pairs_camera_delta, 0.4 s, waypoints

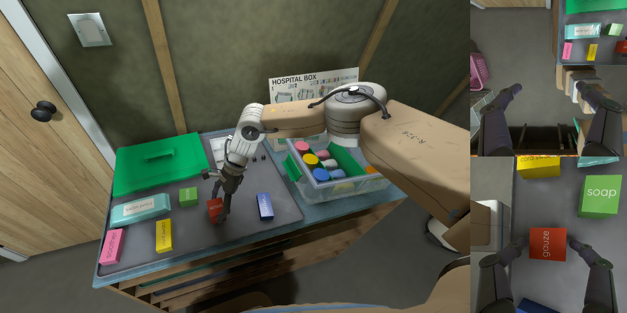R -57 160 613, -34 83 44, -27 -54 80, 70, tips 0 -44 146, 0 43 147. L -440 47 255, 0 69 72, 95 -22 22, 91, tips 0 54 146, 0 -53 147. Base. Head -18 46. Camera 601, 0 -69 -72

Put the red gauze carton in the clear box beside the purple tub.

R: position x=+0 y=+0 z=+0 rotation rx=+0.3 ry=+0.3 rz=-0.8 grip=-14 thumb thumb_x=+0 thumb_y=+8 thumb_z=+0 index index_x=+0 index_y=-8 index_z=+0 | L: position x=+0 y=+0 z=+0 rotation rx=+0.0 ry=+0.0 rz=+0.0 grip=+1 thumb thumb_x=+0 thumb_y=+1 thumb_z=+0 index index_x=+0 index_y=+0 index_z=+0 | base forward=+0 left=-1 turn_left=-0.1 | head pan=+0.4 tilt=+0.7
